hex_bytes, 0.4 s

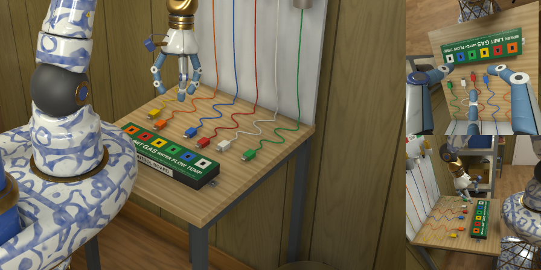R -60 809 1386, -6 96 -28, -19 27 94, 66, tips 0 -49 147, 33 19 147, -33 19 147. Camera 1717, 0 56 83, 100 0 0

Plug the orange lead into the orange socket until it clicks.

8A1AE78B89218ECB5ABE98008D38017AD7CC80285F7C9801
